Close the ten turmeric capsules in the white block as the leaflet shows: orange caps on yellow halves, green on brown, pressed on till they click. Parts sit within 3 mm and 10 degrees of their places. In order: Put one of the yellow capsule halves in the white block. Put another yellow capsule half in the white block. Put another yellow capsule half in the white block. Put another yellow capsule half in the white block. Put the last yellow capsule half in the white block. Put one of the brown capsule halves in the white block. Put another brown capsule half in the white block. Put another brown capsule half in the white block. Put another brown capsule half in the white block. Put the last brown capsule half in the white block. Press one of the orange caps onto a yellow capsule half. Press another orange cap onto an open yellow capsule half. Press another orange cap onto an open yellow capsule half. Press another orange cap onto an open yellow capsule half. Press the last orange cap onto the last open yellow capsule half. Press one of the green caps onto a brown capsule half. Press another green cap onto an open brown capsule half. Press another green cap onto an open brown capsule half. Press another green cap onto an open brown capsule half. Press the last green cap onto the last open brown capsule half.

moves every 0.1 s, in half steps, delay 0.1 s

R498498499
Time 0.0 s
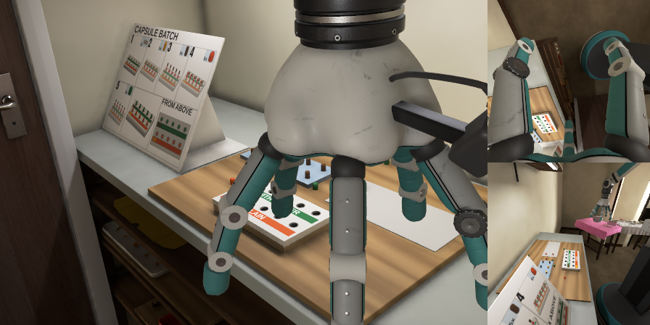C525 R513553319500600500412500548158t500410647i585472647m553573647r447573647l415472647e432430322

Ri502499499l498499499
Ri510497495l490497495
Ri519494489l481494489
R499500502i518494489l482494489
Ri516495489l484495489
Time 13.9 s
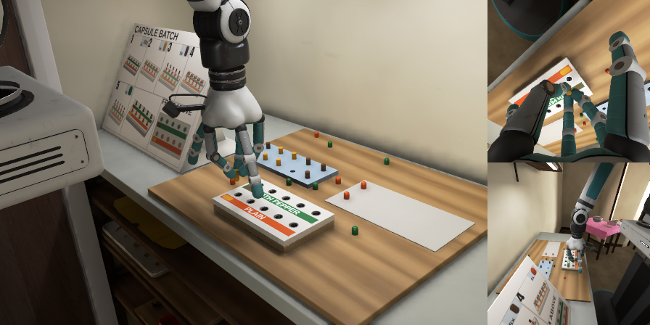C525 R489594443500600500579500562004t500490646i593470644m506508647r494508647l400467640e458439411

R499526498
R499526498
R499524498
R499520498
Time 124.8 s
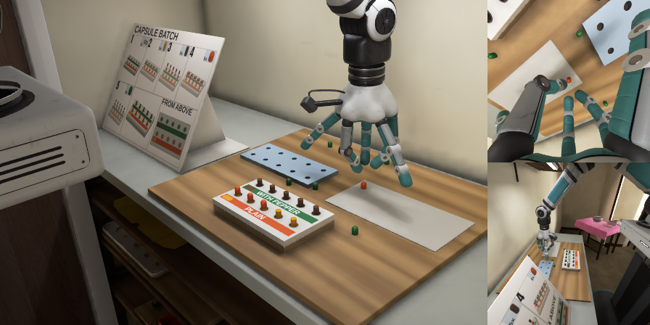C525 R546599451500600500578500562020t500482646i612464629m511515647r489515646l387463629e485464413

R498530500t500501500m499499500r501499500
R500528498t500501499m499499499
R499524498t500505498i498501502m497496498r503497498l503501502
R499518498t500501500i501500500m498498500r501499500l500499500
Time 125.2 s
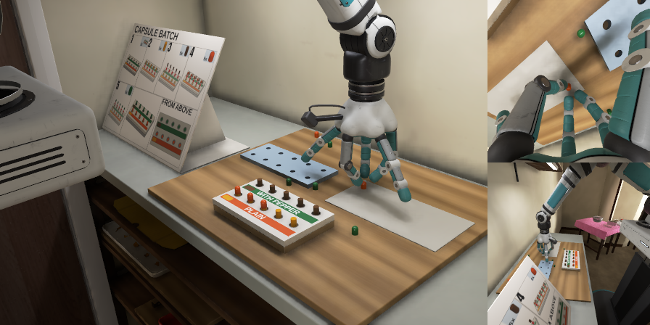C525 R546606451500600500578500562017t500484646i612464630m510514646r490513646l388464630e487468415

R499510498t500501499i500500501m499499499r501499499l500500501
R499506498t500498501i501499499m501501501r499501501l498500499
Rt500502501m499498501r502498501
hold
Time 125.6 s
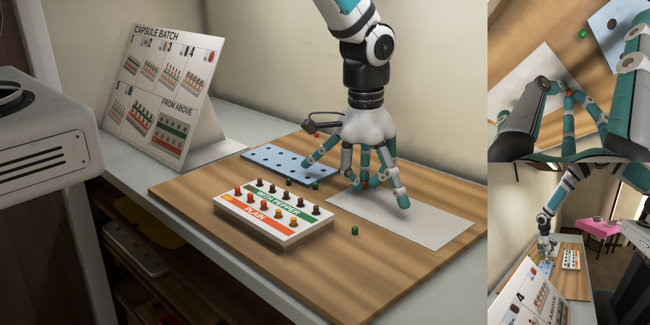C525 R546608451500600500578500562015t500485646i611464631m509512646r491512646l387464629e488469415

R499500498t500504501m498497501r502497501
Rt500505500m497496500r503496500
Rt500502500m496496500r503495500
Rt500503498m498498498r502498498
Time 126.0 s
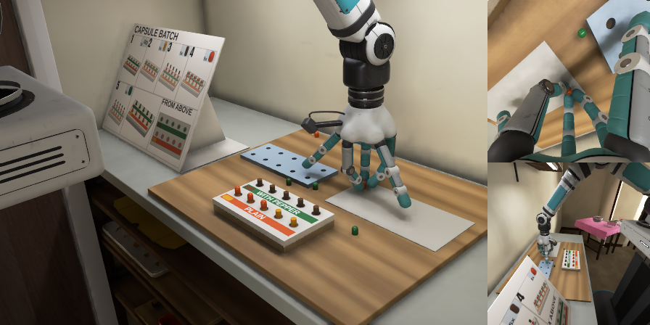C525 R546607451500600501578499562009t500488648i610464631m508510648r492510648l387464629e488469415

Rt500506496i500500499m496496496r503496496l502500502
Rt500510494i497501503m495494495r505494495l506501505
R497498497i494502505l507502506
R499492498i494502505l506502505
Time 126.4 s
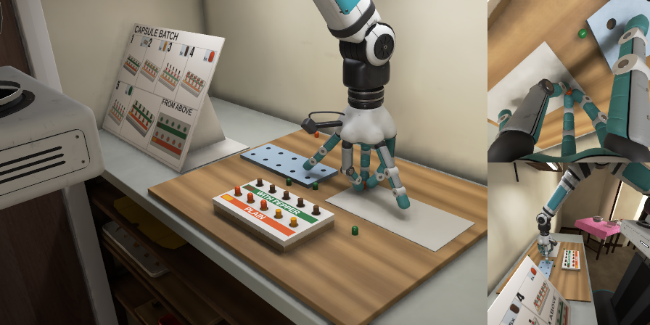C525 R546607451500600500578500562008t500488646i607465634m507510647r493510647l390464632e488469415

R499478498i495502504r504493496l506502505
R495462495i495502503l506502505
R481448485l506502505
R460442471i497501502
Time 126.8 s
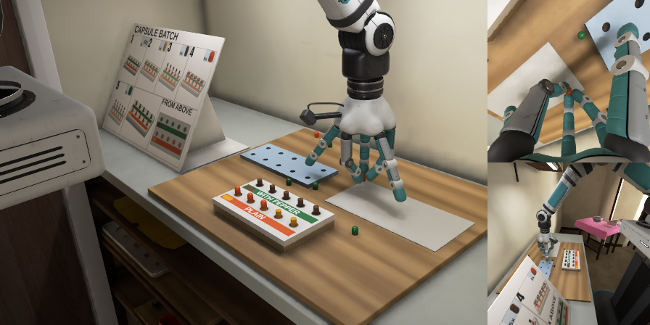C525 R545602450500600500578500562008t500489646i600467639m507510647r493509647l397467638e486466414

R429448447i494502504
R403460428
R390476421
R391490423m497493496
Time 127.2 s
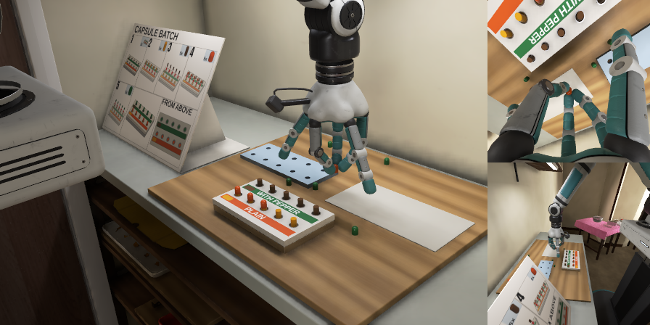C525 R525592436501600501578499562008t500489646i595469643m507510647r493509647l400468640e473446405

R406498431
R423500444
R442500459
R460500469
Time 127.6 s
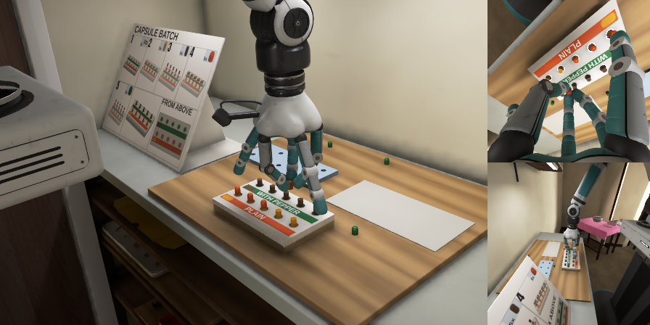C525 R509592425501600501578499562007t500488646i594469643m508509647r493509647l400468640e467440401

R478500482
R490498491
hold
hold
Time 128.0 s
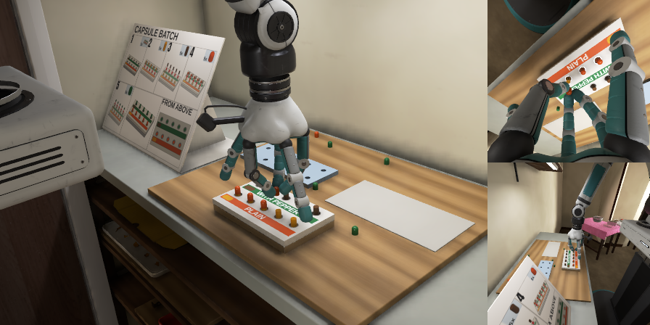C525 R505592422500600500578500562007t500488646i594469643m508509647r493509647l400468640e465438399

hold
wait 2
R500508498
R500518498
R502524499
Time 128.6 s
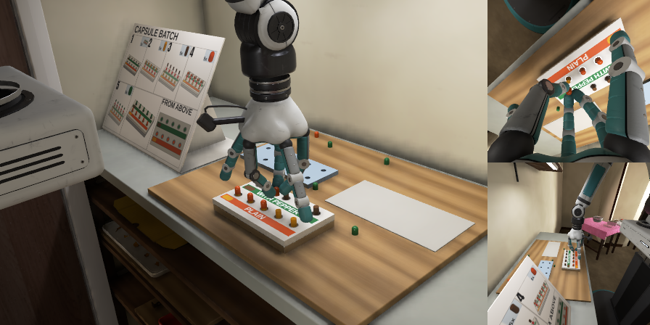C525 R505593422500600500578500562007t500488646i594469643m508509647r493509647l400468640e467439400

R500526498
R499524496m495494496
R499520498
R500514498
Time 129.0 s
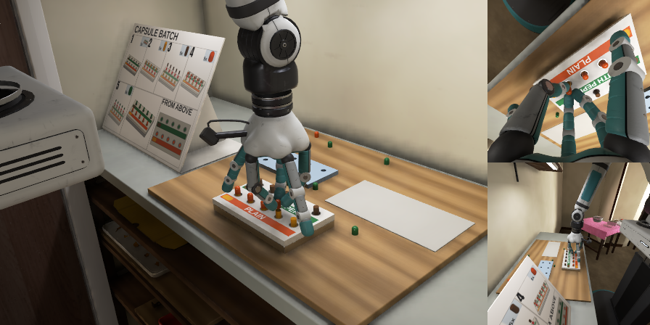C525 R505598422500600500578500562007t500488646i594469643m508509647r493509647l400468640e470442401

R500508498
R500502498
hold
hold
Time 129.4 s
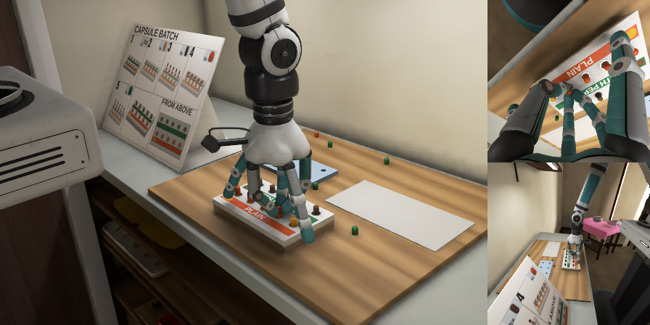C525 R506601422500600500578500562007t500489646i594469643m507510647r493509647l400468640e471444402

R499500498
R499504498t500514491i502500499m493489492r508489492l498500499
R499506498t500522484m488483486r512483486
R500506500t500524482i501500499m487481484r513481484l499500499
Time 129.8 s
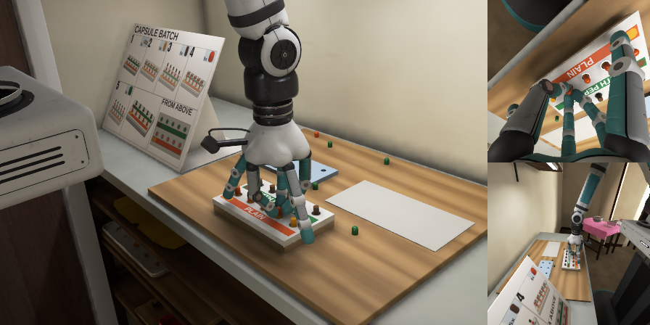C525 R506601422500600500578500562007t500489646i595469643m507509646r493509646l399468640e472444403

R498508500
R499510498i499500500m488482485l500499500
R499512498t500523483i497500501m488482486l499499499
R499514498
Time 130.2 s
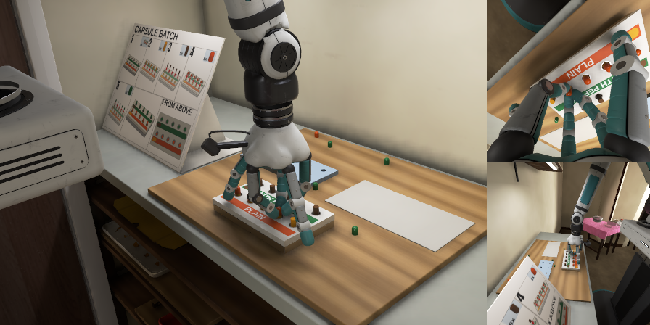C525 R506602422500600500578499562005t500489645i594470643m506509645r494509645l402468641e473445403

R499516498i496501502
Ri497501502r511482486l501501501
R499514498t500524483i497501501m487482485r512482485l503501502
Rl502501501
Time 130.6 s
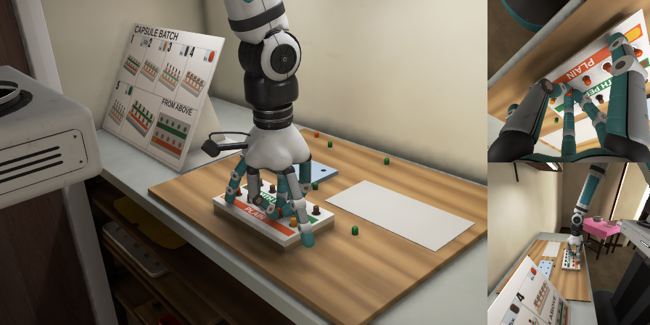C525 R506602422500600500578499562005t500489645i591470645m506509645r494509645l401468640e473445403

Rl500500499
Rl501500500
Rl503501502
Rt500518488m490486490r510486490
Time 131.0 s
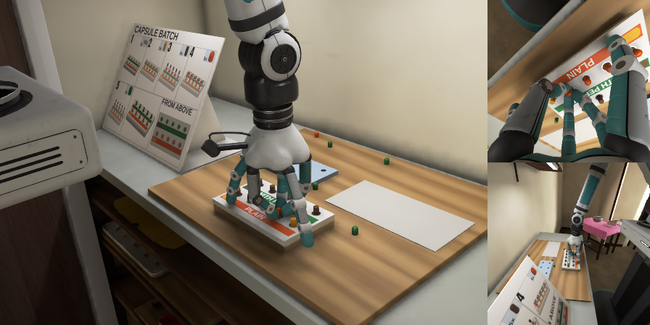C525 R506602422500600500578499562005t500489645i589471645m506509645r494509645l403469641e473445403

R499506498t500506497m496495497r503495497l501500500
R499498498t500499500m500501500r499500500l498499499
R499496498
R499496498t500500499m500501499r500501499
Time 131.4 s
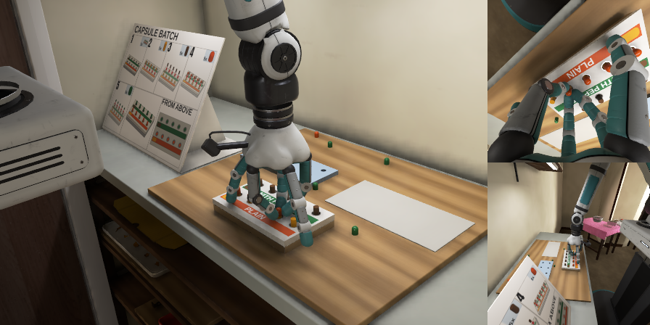C525 R506602422500600500578500562007t500488646i589471645m507509646r493509646l405469643e472445403

R499496498t500500499m500500499r500501499
R499494498t500498499m502502499r499502499
Rm502502500r499503500l500500499
R499494498t500498500m502502500r499502500
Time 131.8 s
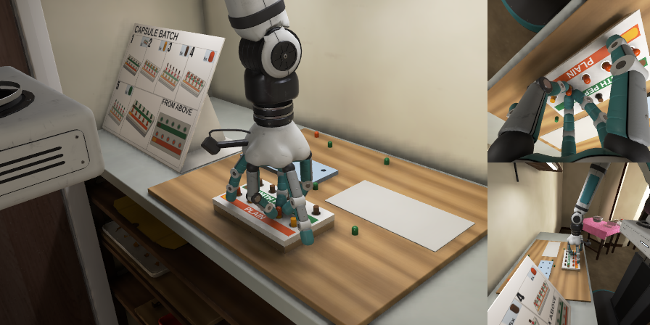C525 R506601422500600500578500562012t500486645i589471645m508511645r492511645l403468642e472444402

R499486498i509497496m501502501r498502501l494498496
R500476498t500498501i513496492m501502501l489497492
R500472500i513496492r498501501l488496491
R500474506t500498501i513496491r499501501l491497492
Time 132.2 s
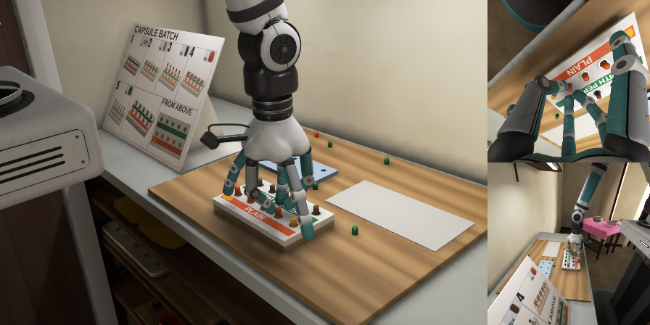C525 R506598422500600500578500562017t500484646i598468640m510513646r491513646l396466637e469441401

R509482531l494498494
R518492560i508498494l496499497
R528498596i506498495l497499498
R535500624
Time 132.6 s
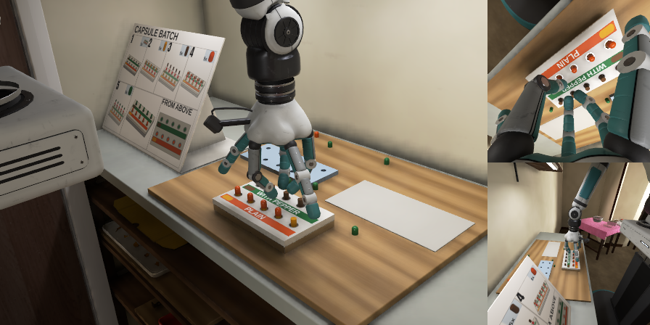C525 R508594429500600500578500562019t500482646i609465633m510514646r490514647l389464630e468442404

R538500637
R539498640
R540498638
R540498638
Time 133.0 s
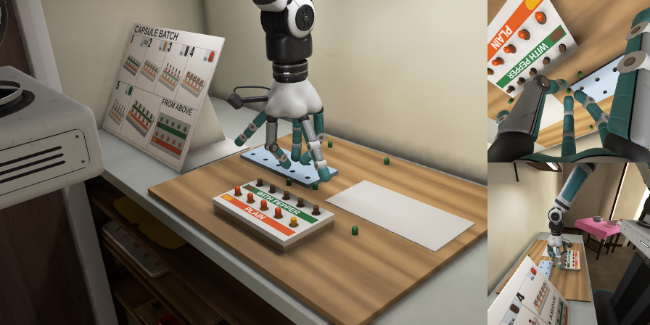C525 R516595458500600500578500562019t500482646i613463629m510514646r490514647l387463629e470451417

R540500638
R540500636
R536502627
R533504615
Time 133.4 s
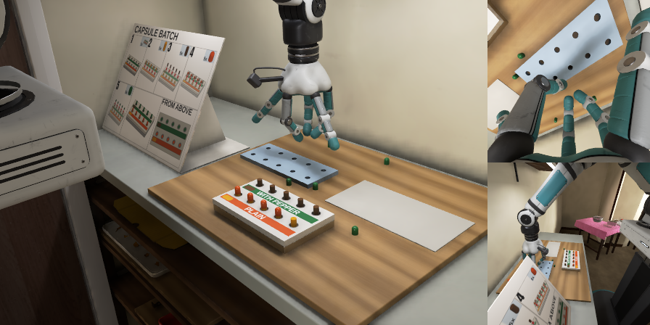C525 R526595492500600499578501562019t500482646i613463629m510514646r490514647l387463629e473471434

R529506600
R526504585
R519502563
R514502543
